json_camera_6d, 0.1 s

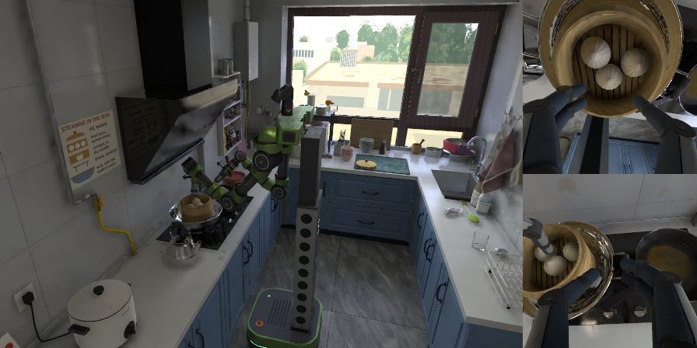R -306 51 2345, -65 62 44, 25 -37 89, 30, tips 0 -24 146, 12 23 146, -12 23 146. L -404 124 2227, 5 92 38, 17 -39 91, 65, tips 0 41 145, 12 -41 146, -12 -41 147. Base. Camera 1437, 0 -92 -38
{"right": {"position": [-0.306, 0.051, 2.345], "rotation": [-0.714, -0.695, -0.084, 0.254, -0.370, 0.894], "gripper": 0.030, "thumb": [0.000, -0.024, 0.146], "index": [0.012, 0.023, 0.146], "middle": [-0.012, 0.023, 0.146]}, "left": {"position": [-0.404, 0.124, 2.227], "rotation": [-0.984, -0.018, 0.178, 0.171, -0.387, 0.906], "gripper": 0.065, "thumb": [0.000, 0.041, 0.145], "index": [0.012, -0.041, 0.146], "middle": [-0.012, -0.041, 0.147]}, "base": [0.000, 0.000, 0.000]}

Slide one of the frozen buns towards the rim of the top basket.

{"right": {"position": [-0.305, 0.051, 2.345], "rotation": [-0.716, -0.693, -0.085, 0.254, -0.372, 0.893], "gripper": 0.029, "thumb": [0.000, -0.024, 0.146], "index": [0.012, 0.023, 0.146], "middle": [-0.012, 0.023, 0.146]}, "left": {"position": [-0.403, 0.137, 2.235], "rotation": [-0.983, 0.002, 0.185, 0.171, -0.373, 0.912], "gripper": 0.066, "thumb": [0.000, 0.042, 0.145], "index": [0.012, -0.041, 0.146], "middle": [-0.012, -0.041, 0.147]}, "base": [0.000, 0.000, 0.000]}
